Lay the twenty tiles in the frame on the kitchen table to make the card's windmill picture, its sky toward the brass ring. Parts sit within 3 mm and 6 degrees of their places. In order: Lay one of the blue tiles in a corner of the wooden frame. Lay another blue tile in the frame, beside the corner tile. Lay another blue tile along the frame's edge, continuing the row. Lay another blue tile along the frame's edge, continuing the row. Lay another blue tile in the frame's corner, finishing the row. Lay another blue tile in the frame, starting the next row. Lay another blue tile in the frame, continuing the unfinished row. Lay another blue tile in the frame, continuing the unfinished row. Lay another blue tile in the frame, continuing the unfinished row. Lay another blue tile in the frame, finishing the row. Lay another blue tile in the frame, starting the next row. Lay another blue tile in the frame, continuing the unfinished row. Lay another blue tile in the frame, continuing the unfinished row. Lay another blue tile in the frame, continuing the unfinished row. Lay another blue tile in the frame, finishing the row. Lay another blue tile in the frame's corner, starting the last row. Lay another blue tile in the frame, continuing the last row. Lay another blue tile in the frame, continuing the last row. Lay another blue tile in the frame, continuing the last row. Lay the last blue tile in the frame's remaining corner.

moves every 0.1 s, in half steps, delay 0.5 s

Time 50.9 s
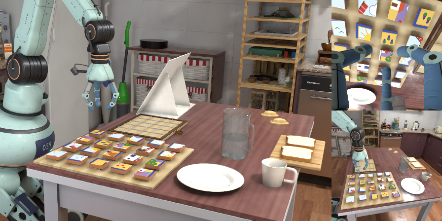C515 R447591597500600501565499576040t500468644i522513643m478513643e391479645

R497550486498510499500
R498536495500506500500
R499524497
hold
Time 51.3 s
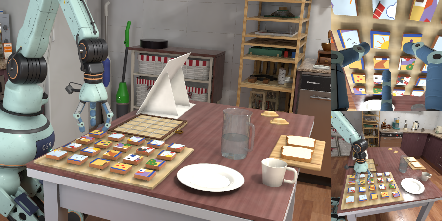C515 R444605584500600501575499567065t500459647i535520647m465520647e400484634

hold
hold
hold
R495512502498504499500
